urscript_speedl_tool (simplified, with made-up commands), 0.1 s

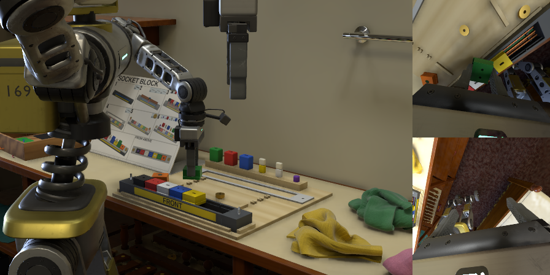R 41 132 835, 0 100 0, 0 0 -100, 110. L -37 470 1531, 0 100 0, -14 0 -99, 38. Base. Camera 1361, 0 24 97, 100 0 0

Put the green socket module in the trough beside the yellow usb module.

right: speedl(in_tool([0.000, 0.000, 0.000, 0.00, 0.00, 0.00]), a=5)
right: rq_move(0)
left: speedl(in_tool([0.119, 0.134, 0.014, 0.01, -0.01, 1.10]), a=5)
left: rq_move(179)
set_base([0.000, 0.000, 0.00])
